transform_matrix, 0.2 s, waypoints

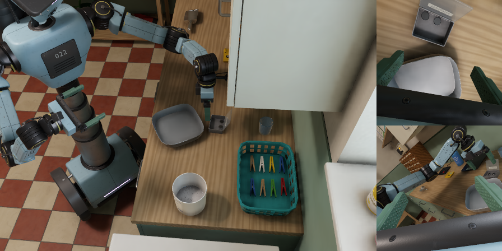R 422 -43 347, -7 100 -7, 91 3 -40, 110. L 550 357 125, 13 -8 -99, 73 -67 15, 110. Camera 1263 -272 1207, -50 37 -78, 63 77 -4
right matrix: 0.399 0.915 -0.065 0.422 0.090 0.032 0.995 -0.043 0.913 -0.403 -0.070 0.347; gripper: 0.110
left matrix: 0.670 0.732 0.127 0.550 0.742 -0.665 -0.080 0.357 0.026 0.148 -0.989 0.125; gripper: 0.110

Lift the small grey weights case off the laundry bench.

left matrix: 0.707 0.684 0.182 0.556 0.689 -0.724 0.044 0.371 0.161 0.094 -0.982 0.118
